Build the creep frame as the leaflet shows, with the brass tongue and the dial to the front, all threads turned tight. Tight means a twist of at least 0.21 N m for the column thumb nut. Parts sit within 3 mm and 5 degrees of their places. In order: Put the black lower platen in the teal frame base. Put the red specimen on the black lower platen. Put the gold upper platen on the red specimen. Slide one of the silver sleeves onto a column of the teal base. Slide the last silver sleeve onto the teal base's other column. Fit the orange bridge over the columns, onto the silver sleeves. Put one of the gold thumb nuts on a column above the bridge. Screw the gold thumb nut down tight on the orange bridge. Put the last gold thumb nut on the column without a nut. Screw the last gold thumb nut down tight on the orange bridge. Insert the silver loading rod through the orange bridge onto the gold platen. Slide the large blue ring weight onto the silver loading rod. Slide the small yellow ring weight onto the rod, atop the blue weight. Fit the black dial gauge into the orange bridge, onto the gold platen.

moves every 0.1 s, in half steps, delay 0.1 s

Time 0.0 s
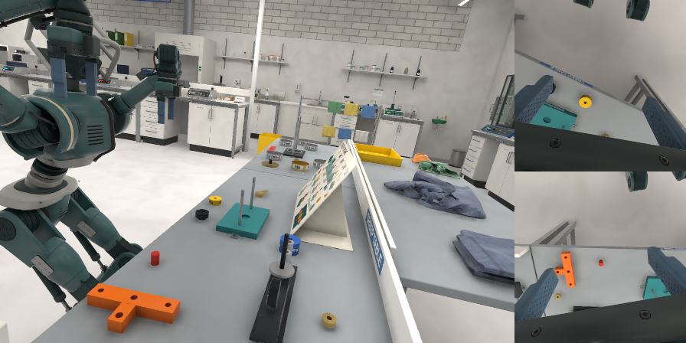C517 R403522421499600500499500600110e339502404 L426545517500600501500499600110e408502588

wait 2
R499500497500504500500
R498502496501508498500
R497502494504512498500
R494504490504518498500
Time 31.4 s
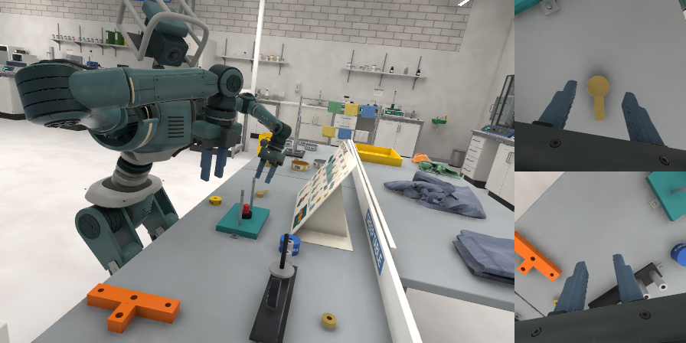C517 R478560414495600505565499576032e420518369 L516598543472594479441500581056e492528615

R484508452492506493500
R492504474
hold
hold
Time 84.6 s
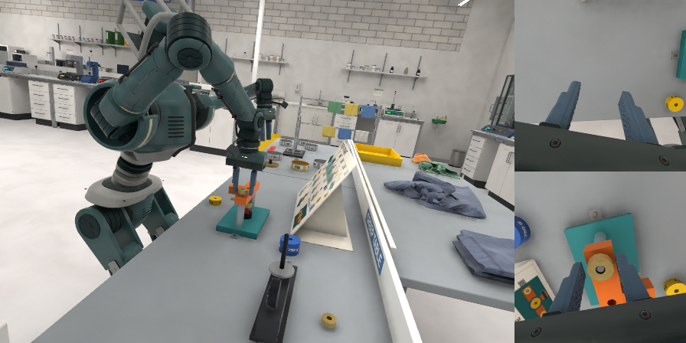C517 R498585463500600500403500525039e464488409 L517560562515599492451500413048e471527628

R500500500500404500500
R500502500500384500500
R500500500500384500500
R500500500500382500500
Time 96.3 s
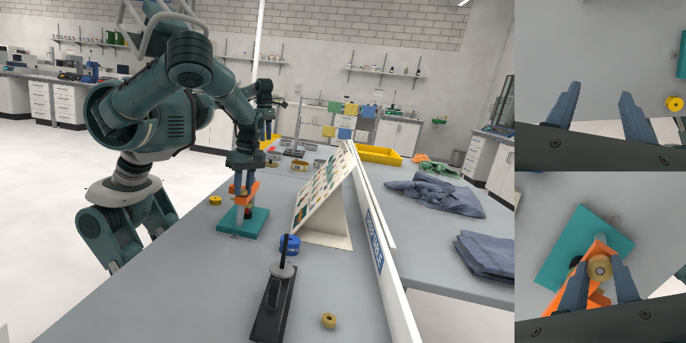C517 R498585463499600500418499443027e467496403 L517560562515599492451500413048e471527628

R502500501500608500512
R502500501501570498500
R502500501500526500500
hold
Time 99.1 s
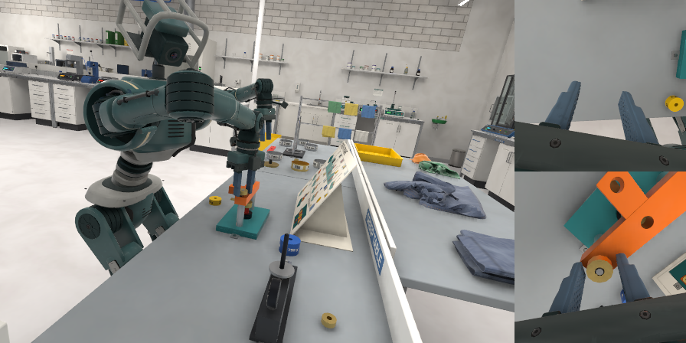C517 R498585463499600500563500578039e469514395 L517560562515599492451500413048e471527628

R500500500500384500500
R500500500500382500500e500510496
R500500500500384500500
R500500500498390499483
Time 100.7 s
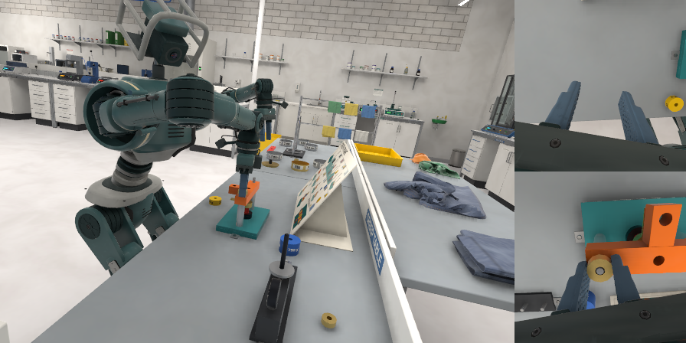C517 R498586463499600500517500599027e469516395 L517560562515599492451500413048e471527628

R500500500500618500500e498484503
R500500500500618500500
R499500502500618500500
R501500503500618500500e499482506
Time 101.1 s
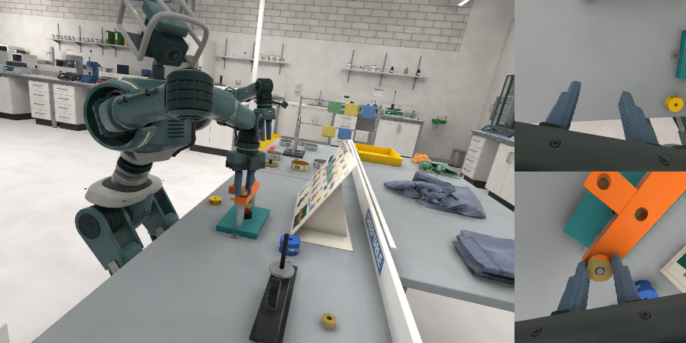C517 R498586463499600500587500550027e469513396 L517560562515599492451500413048e471527628

R501500503500618500500
R501500503500618500500
R501500503500618500500e499482506
R501500503500618500500
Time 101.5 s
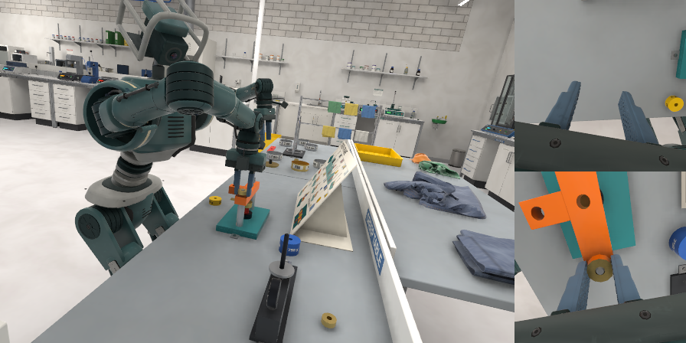C517 R498586463499600500594501466027e468510397 L517560562515599492451500413048e471527628

R502500501500618500500
R502500501501616498500e497478510
R502500501501618498500
R502500501500616500500
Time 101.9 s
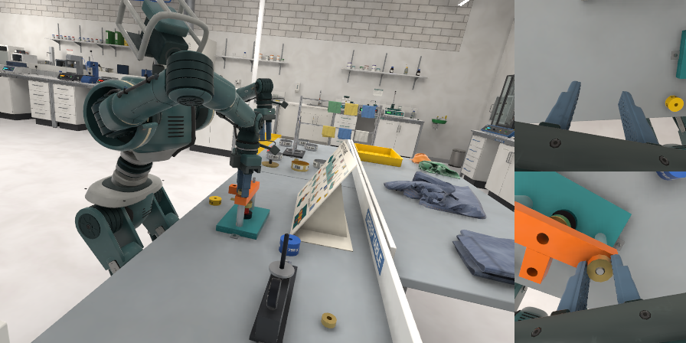C517 R498586463499600500543500410027e468505398 L517560562515599492451500413048e471527628

R502500501500618500500e497476512
R502500501500618500500
R502500501500618500500
R502500501500616500500e495474516
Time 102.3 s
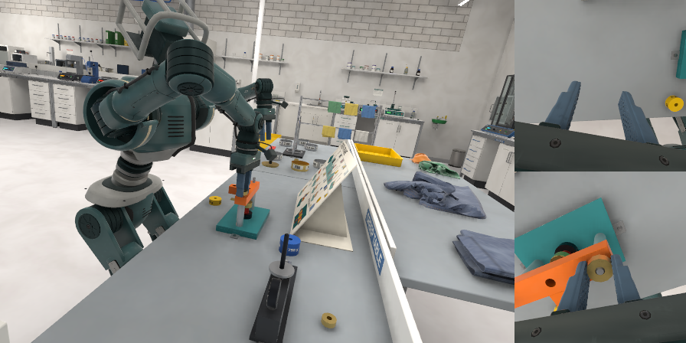C517 R498586463499600500459500409027e467501401 L517560562515599492451500413048e471527628

R502500501501616498500
R502500501501620498500
R502500501500618500500
R502500501502610501512e494470522
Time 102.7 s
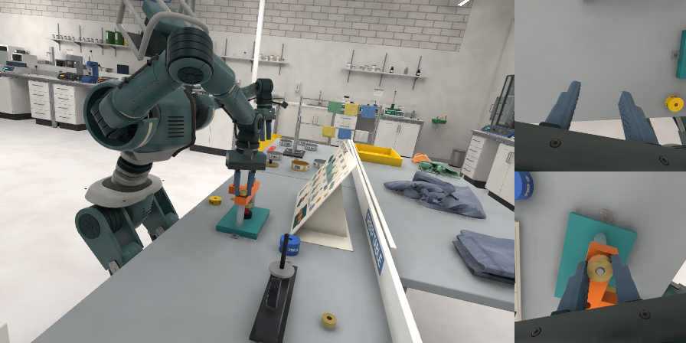C517 R498586463500600500404500473027e466495404 L517560562515599492451500413048e471527628

R502500501502570501500
R500500500500526500500
hold
hold
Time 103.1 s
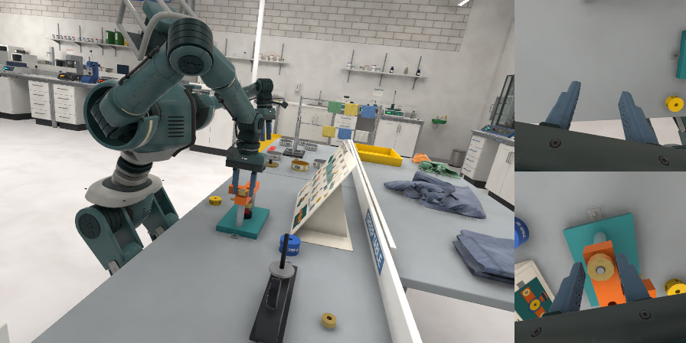C517 R498586463499600500403499525039e466491408 L517560562515599492451500413048e471527628

hold
R500500500500450500500
R500500500500402500500
R500500500500384500500
R500500500498384499500
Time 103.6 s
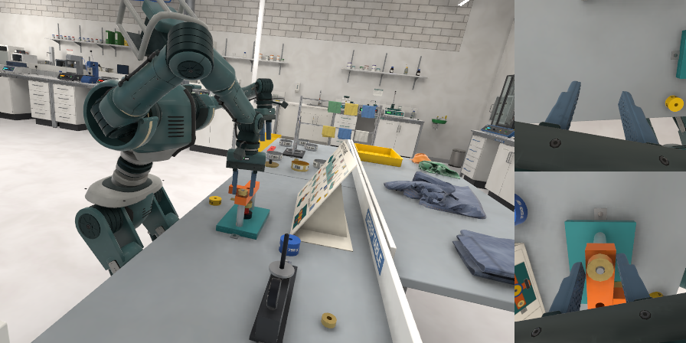C517 R498586463499600500401500490039e466494405 L517560562515599492451500413048e471527628

R500500500498382499500
R500500500500382500500
R501500498500384500500e502522485
R501502498500382500500
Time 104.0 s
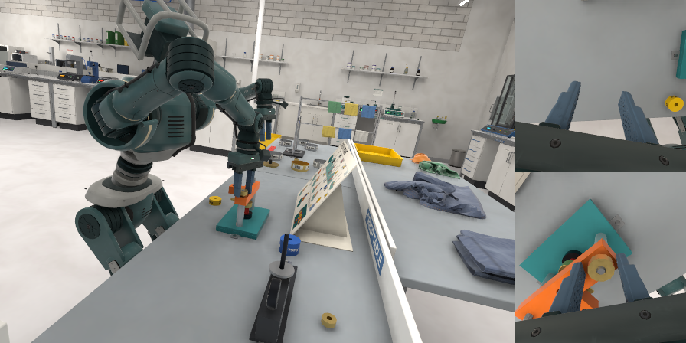C517 R498586463499600500444500417039e467500401 L517560562515599492451500413048e471527628

R499500502500384500500
R500500500500384500500e502518489
R498500499500382500500
R500500500500382500500
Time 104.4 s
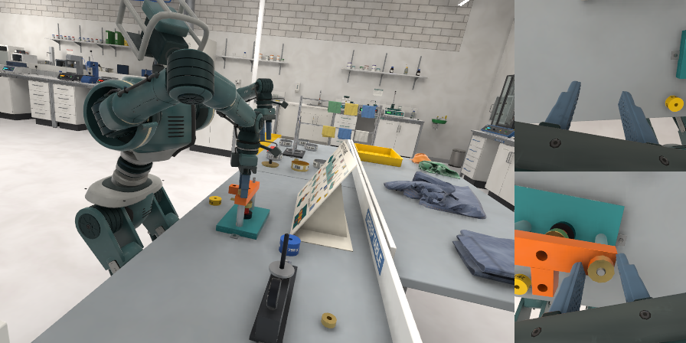C517 R498586463499600500526500404039e468505399 L517560562515599492451500413048e471527628

R500502500500382500500e502518492
R500500500500384500500
R500500500500382500500
R500500500501382498500e500514493
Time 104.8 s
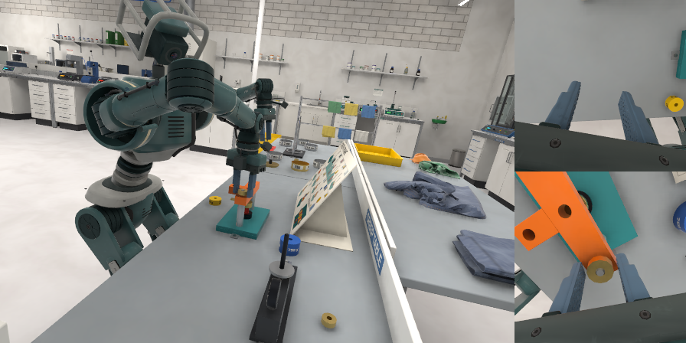C517 R498586463499600500591501459039e469509397 L517560562515599492451500413048e471527628

R500500500500380500500
R500500500500384500500
R500502500500384500500e502514497
R500500500500384500500
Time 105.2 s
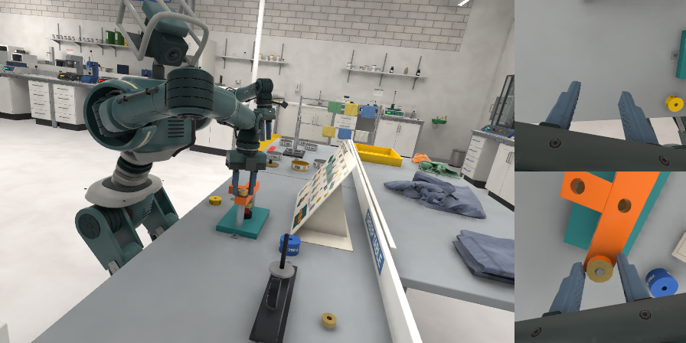C517 R498586463500600500594500534039e469513396 L517560562515599492451500413048e471527628

R500500500500382500500
R500500500500384500500e503512499
R500500500500382500500
R500500500500382500500
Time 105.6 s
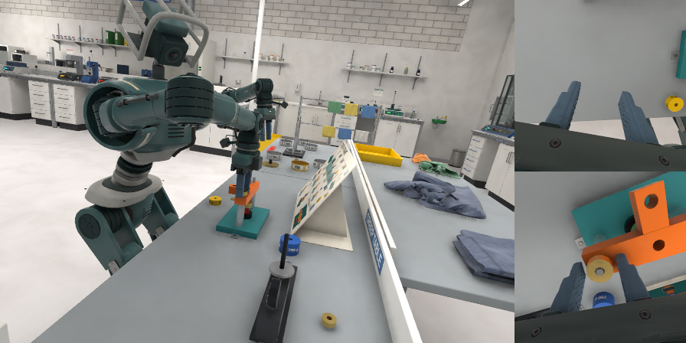C517 R498586463499600500525500597039e469516395 L517560562515599492451500413048e471527628

R501500498500382500500e501510498
R500500500500390500483
R500500500500432500500
R500500500500474500500
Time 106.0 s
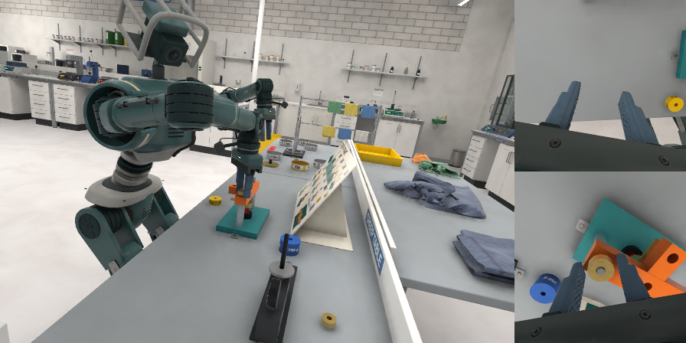C517 R498586463499600500443499582037e469518394 L517560562515599492451500413048e471527628

R500500500
R500500500498508499500
R500500500498548499500
R500500500500590500500e497486501
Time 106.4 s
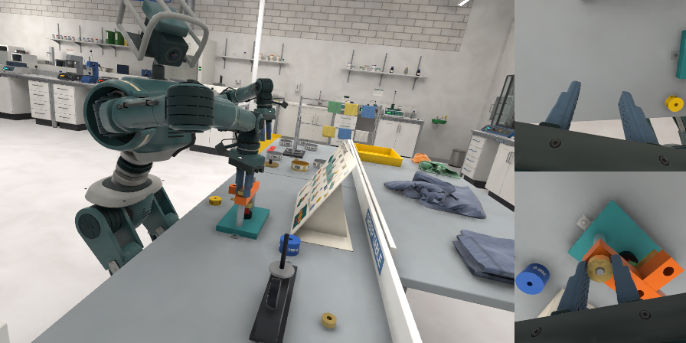C517 R498586463499600500436499577027e470518394 L517560562515599492451500413048e471527628

R500500500500612500500
R500500500500614500500
R500500500500614500500
R500500500500616500500e498484503
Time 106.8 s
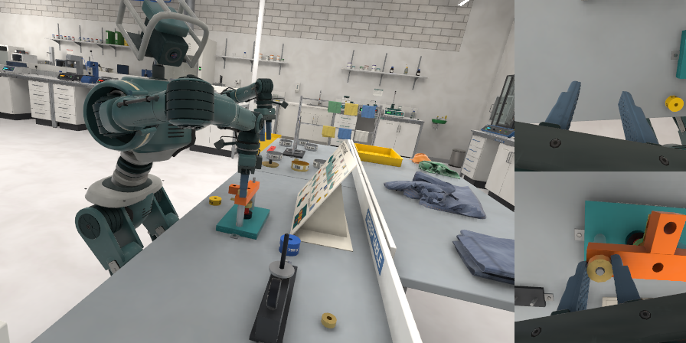C517 R498586463499600500494500600027e469516395 L517560562515599492451500413048e471527628

R500500500500614500500
R500500500500614500500
R500500500500616500500e499484506
R500500500500616500500
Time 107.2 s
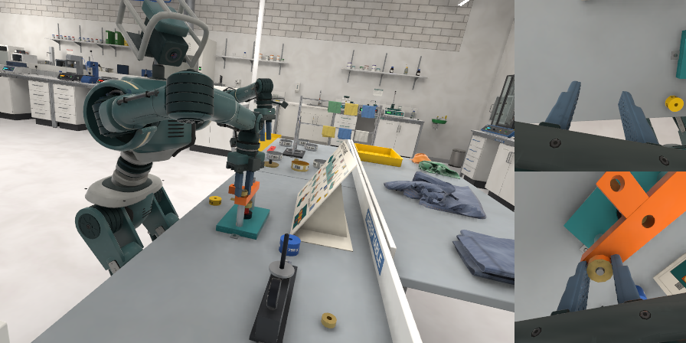C517 R498586463499600500579500562027e469514395 L517560562515599492451500413048e471527628

R502500501500614500500
R502500501500614500500
R501500503500616500500e499480509
R502500501500614500500
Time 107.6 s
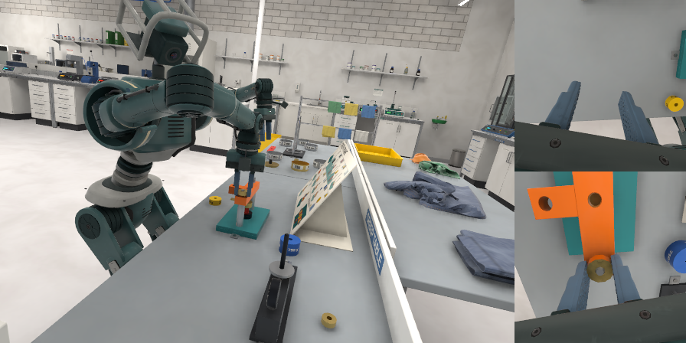C517 R498586463500600500598500481027e469511396 L517560562515599492451500413048e471527628

R502500501500614500500
R502500501500616500500e498480508
R502498501500616500500
R502498501500616500500
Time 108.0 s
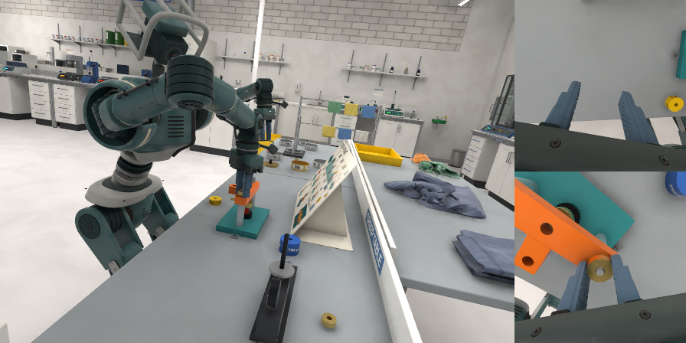C517 R498586463500600500550500414027e468506398 L517560562515599492451500413048e471527628

R502498501500614500500e497478510
R502498501500614500500
R502498501500616500500
R502498501501614498500e495474513
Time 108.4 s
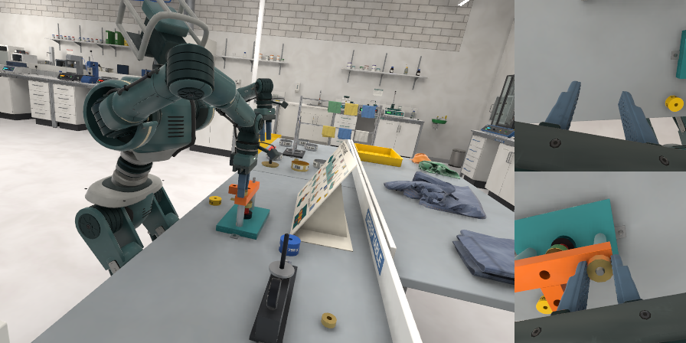C517 R498586463499600500468500405027e468502400 L517560562515599492451500413048e471527628

R502498501500616500500
R501498503502610501500
R501500503503570499500
R502500501500526500500
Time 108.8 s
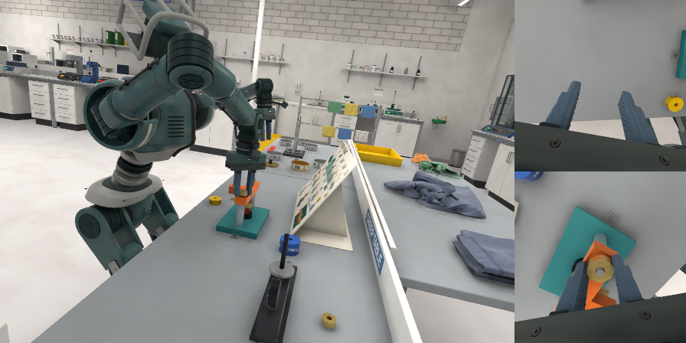C517 R498586463499600500413499451030e467497403 L517560562515599492451500413048e471527628

hold
R502500501500500500500
hold
R502500501500500500490
R502500501500508500500
